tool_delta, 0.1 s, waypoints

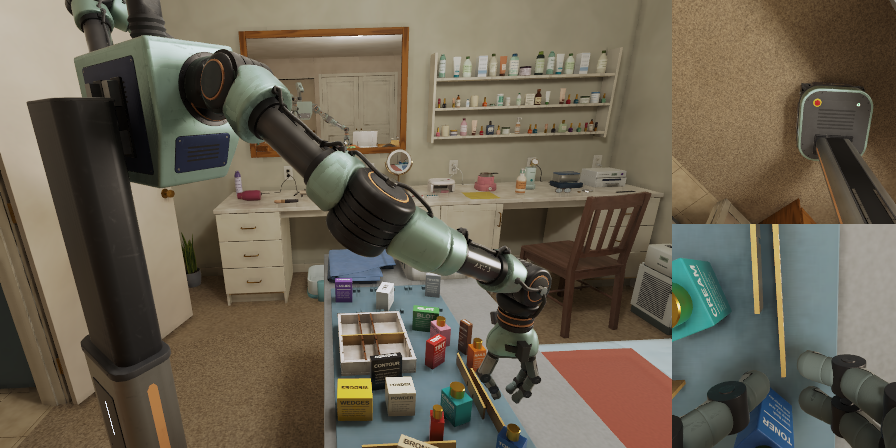R 308 523 562, 0 100 0, 100 0 3, 16, tips 0 -17 146, 12 16 146, -12 16 147. L -414 92 1238, 0 100 0, 78 0 -62, 126, tips 0 75 145, 12 -74 147, -12 -74 147. Base. Camera 633, -1 30 95, 100 3 0

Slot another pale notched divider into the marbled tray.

R504498559500500500491t500505500i500496500m500495500 L496501498500500500500 B500500500
